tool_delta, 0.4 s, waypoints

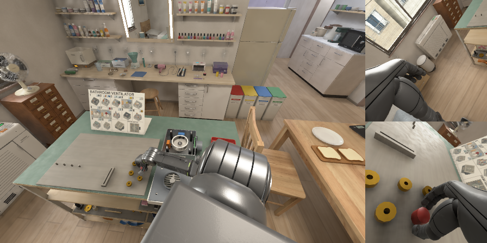R -228 728 414, 0 100 0, -83 0 57, 37, tips 13 15 105, 20 64 105, 6 64 105, -8 34 55, -18 33 50. L -486 337 -297, 0 100 0, 89 0 -46, 81, tips 13 10 103, 18 -89 104, 3 -90 105, -11 -90 102, -24 -88 86. Base. Head -62 42. Camera 757, 0 67 74, 100 0 0

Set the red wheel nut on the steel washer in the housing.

R500500503500499502494t500506500i500496500m500495500r500500499l501500499 L501500500500500500500 B501500500 E501500
